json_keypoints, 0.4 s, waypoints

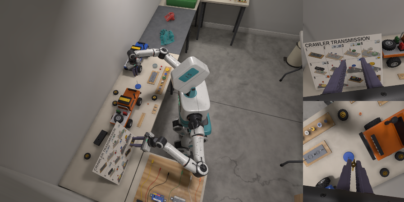R 523 -368 1069, 0 0 -100, 85 52 0, 12. L 516 327 1123, 81 -26 -53, -31 -95 0, 40. Base. Camera 301 843 2441, 5 -55 -84, -100 2 -7
{"right": {"points": [523.2, -368.4, 1189.0, 509.1, -376.4, 1069.0, 536.3, -359.7, 1068.9]}, "left": {"points": [419.8, 357.8, 1186.8, 507.3, 298.2, 1123.0, 525.6, 355.2, 1122.9]}, "base": [0.0, 0.0, 0.000]}

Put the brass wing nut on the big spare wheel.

{"right": {"points": [522.8, -367.7, 1189.1, 514.1, -372.7, 1069.0, 532.4, -361.5, 1069.1]}, "left": {"points": [419.6, 357.8, 1186.5, 507.2, 298.2, 1122.6, 525.4, 355.2, 1122.5]}, "base": [33.0, 4.4, 0.239]}
